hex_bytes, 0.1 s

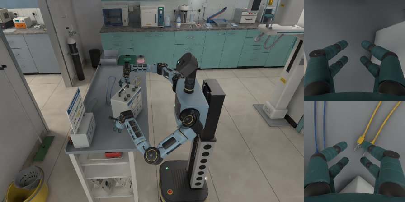R -271 957 1515, -23 96 17, 94 17 29, 25, tips 18 -21 131, 19 21 131, -19 20 131, -19 -20 131. L -258 960 979, -43 81 41, 16 -38 91, 25, tips 19 21 131, 19 -21 131, -19 -21 131, -19 20 132. Base. Camera 1928, 0 60 80, 100 1 0

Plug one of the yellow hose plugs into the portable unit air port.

83688188676C78C951C69800800800800800800800800800800800800800800800800800800C67800800800800800800800800800800800800800800800
